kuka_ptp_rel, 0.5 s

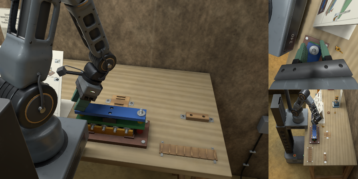R joints 28 17 142 21 49 15, 263 -48 975, -24 44 -86, 87 49 1, 39. Torso joints 584. Base. Camera -349 -308 1522, 80 9 -60, 13 -99 3

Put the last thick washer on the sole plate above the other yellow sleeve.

PTP_REL {A1 -0.17, A2 -3.43, A3 -0.02, A4 -0.89, A5 2.92, A6 1.61}
GRIP(36.7)
